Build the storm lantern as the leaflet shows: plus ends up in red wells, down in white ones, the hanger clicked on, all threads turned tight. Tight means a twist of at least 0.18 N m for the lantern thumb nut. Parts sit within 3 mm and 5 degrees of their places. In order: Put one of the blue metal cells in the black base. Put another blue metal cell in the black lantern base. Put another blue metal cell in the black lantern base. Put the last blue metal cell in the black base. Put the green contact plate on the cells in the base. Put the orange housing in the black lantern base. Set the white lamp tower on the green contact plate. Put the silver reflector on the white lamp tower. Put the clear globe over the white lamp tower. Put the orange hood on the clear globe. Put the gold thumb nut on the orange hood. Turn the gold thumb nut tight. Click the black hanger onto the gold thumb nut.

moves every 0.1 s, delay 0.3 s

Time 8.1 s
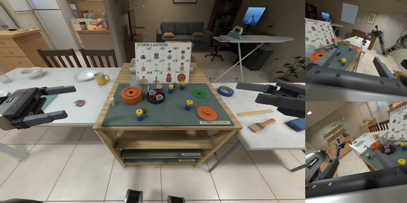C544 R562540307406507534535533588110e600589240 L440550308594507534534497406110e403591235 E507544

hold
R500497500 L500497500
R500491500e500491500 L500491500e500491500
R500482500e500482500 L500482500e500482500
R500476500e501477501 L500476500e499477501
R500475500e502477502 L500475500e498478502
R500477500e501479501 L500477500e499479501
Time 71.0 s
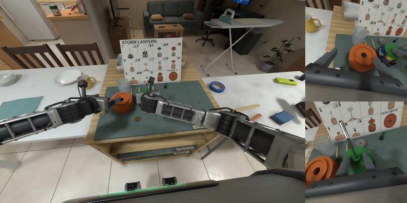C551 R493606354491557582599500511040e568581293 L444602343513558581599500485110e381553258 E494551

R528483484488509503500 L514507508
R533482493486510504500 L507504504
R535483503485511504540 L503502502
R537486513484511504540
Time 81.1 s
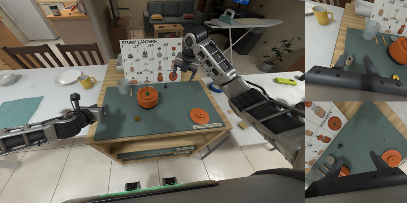C551 R542589369504598522589506455082e578565303 L430609334502557582600500497049e376549249 E494551

hold
hold
L500500500
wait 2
L500507502
L501515504
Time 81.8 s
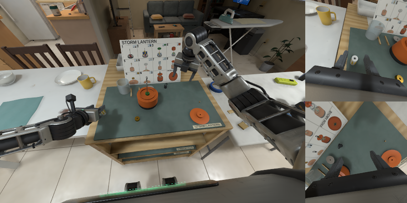C551 R542589369504598522589506455082e578565303 L428609333502557582600500498049e375548248 E494551

L501520505
L500520505
L500518503
L501515502
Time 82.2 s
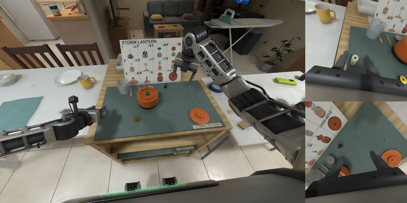C551 R542589369504598522589506455082e578565303 L429615335502557582600500498049e377551250 E494551

L500509502
L500503501
hold
L500500500500500500460
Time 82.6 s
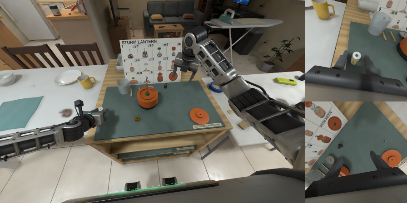C551 R542589369504598522589506455082e578565303 L429621336502557582600500498049e379554252 E494551

L500500500500500500460
L500500500500500500466
hold
L500499500
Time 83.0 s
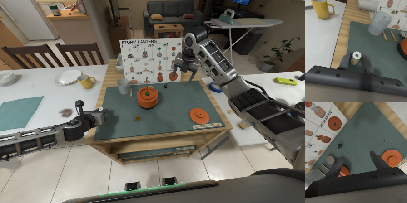C551 R542589369504598522589506455082e578565303 L429621336502557582600500498021e379554252 E494551

L500492500
L502483501
L511475504
L522470508500501500500
L530467511500502500500
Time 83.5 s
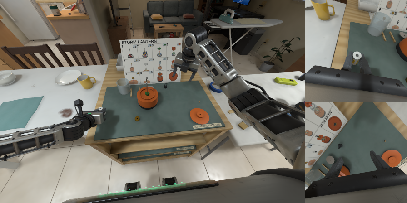C551 R542589369504598522589506455082e578565303 L429618336502557582600500498021e378553251 E494551

L535467513500502500500
L538467513500502500500e513497531
L538467513500503500500
L538467513500503500500
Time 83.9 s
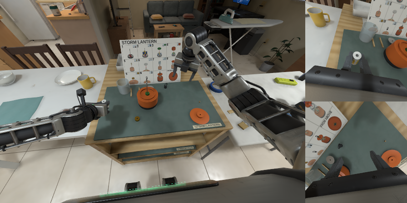C551 R542589369504598522589506455082e578565303 L441604340504557582600500496021e380552259 E494551

L538467513500502500500
L538467513500502500500
L538467514500502500500
L539469514500503500500
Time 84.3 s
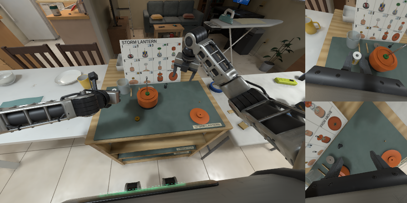C551 R542589369504598522589506455082e578565303 L458590346507557582600500492021e388550273 E494551

L540470514
L540473514501502500500
L541477514501503500500
L537486513
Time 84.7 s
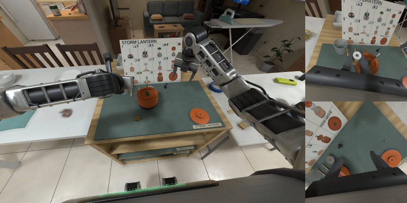C551 R542589369504598522589506455082e578565303 L475576352509558581599500489021e400546287 E494551

L531494511500501499500
L520503507500501499500
L509507503
L502507501
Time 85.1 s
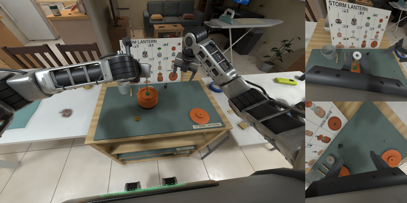C551 R542589369504598522589506455082e578565303 L491569358511557581599500486021e414544296 E494551

L501504500
hold
hold
hold
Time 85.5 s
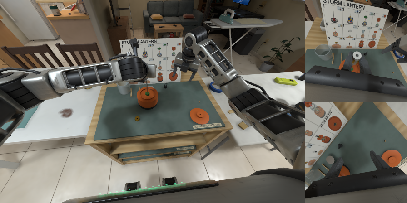C551 R542589369504598522589506455082e578565303 L493572359512557581599500485021e416545297 E494551

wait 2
L500502500500500501500
L499505500
L500507500
L500509501
L500512500
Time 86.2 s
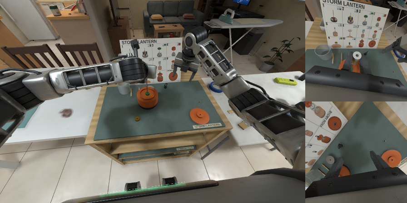C551 R542589369504598522589506455082e578565303 L493573359512557581599501485021e417546297 E494551

L500516500
L500523500
L500530500
L500534500
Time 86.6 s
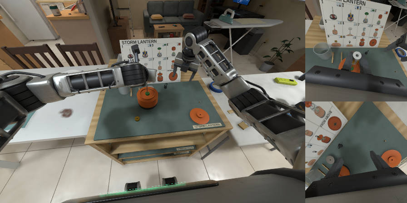C551 R542589369504598522589506455082e578565303 L493578359512557581599501485021e417548296 E494551

L500534500
L500530500
L500525500
L500517500
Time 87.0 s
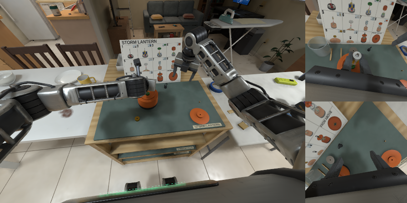C551 R542589369504598522589506455082e578565303 L493592359512557581599501485021e418555294 E494551

L500510500
L500505500
L500502500
L500501500
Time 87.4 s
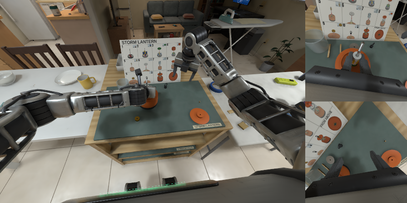C551 R542589369504598522589506455082e578565303 L493600359512557581599501485021e418559293 E494551

hold
hold
L500500500499500500517
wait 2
L500499499
